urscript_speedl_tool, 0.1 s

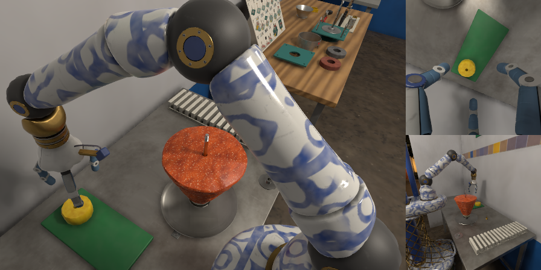R -264 540 357, 1 100 -1, -55 0 -83, 98, tips 0 -57 147, 49 28 147, -49 28 147. Base. Camera 767, 5 71 70, 100 -7 0

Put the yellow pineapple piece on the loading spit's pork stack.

speedl(in_tool([-0.110, 0.018, 0.202, 0.00, 0.00, 0.00]), a=5)
rq_move(80)
set_thumb([0.000, 0.000, 0.000])
set_index([0.000, 0.000, 0.000])
set_middle([0.000, 0.000, 0.000])
set_base([0.000, 0.000, 0.00])
